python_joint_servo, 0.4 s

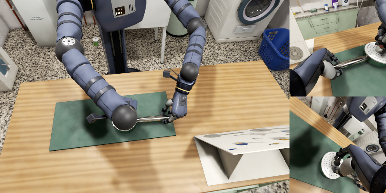R joints 92 22 -103 37 125 -112 -137, 587 -244 73, 0 0 -100, -91 42 0, 25, tips 15 26 125, 24 66 125, 6 66 126, -10 40 66, -22 39 59. L joints 68 11 -69 65 69 -49 35, 653 -89 28, -18 -46 -87, -93 36 0, 11, tips 14 -29 124, 15 -66 125, 6 -45 63, -10 -43 56, -22 -41 51. Torso joints 668. Camera 920 -353 747, -47 29 -84, 50 87 2
right.servo_j([1.608, 0.384, -1.804, 0.643, 2.190, -1.962, -2.399])
right.gripper.move(0.025)
right.move_thumb(0.015, 0.026, 0.125)
right.move_index(0.024, 0.066, 0.125)
right.move_middle(0.006, 0.066, 0.126)
right.move_ring(-0.010, 0.040, 0.066)
right.move_little(-0.022, 0.039, 0.059)
left.servo_j([1.186, 0.194, -1.201, 1.129, 1.211, -0.857, 0.613])
left.gripper.move(0.011)
left.move_thumb(0.014, -0.029, 0.124)
left.move_index(0.015, -0.066, 0.125)
left.move_middle(0.006, -0.045, 0.063)
left.move_ring(-0.010, -0.043, 0.056)
left.move_little(-0.022, -0.041, 0.051)
torso.move(0.668)

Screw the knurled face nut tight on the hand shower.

right.servo_j([1.602, 0.432, -1.774, 0.690, 2.222, -1.904, -2.262])
right.gripper.move(0.008)
right.move_thumb(0.016, 0.041, 0.121)
right.move_index(0.023, 0.061, 0.123)
right.move_middle(0.006, 0.058, 0.123)
right.move_ring(-0.010, 0.040, 0.063)
right.move_little(-0.021, 0.039, 0.056)
left.servo_j([1.187, 0.193, -1.202, 1.129, 1.208, -0.857, 0.615])
left.gripper.move(0.000)
left.move_thumb(0.015, -0.044, 0.120)
left.move_index(0.017, -0.051, 0.120)
left.move_little(-0.021, -0.041, 0.052)
